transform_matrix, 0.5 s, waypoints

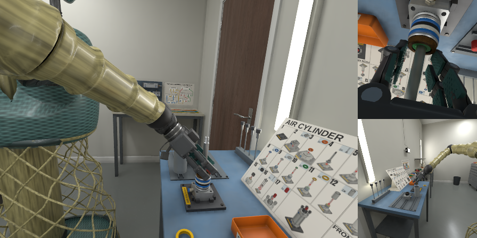R 646 -404 111, 70 -14 -71, 19 98 0, 42. Base. Camera 471 -862 376, 16 96 -22, 99 -15 6
matrix: -0.692 0.193 0.695 0.646 0.135 0.981 -0.138 -0.404 -0.709 -0.002 -0.705 0.111; gripper: 0.042
base: 0.000 0.000 0.000

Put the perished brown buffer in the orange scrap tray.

matrix: -0.694 0.193 0.694 0.646 0.138 0.981 -0.135 -0.404 -0.707 0.002 -0.708 0.110; gripper: 0.036
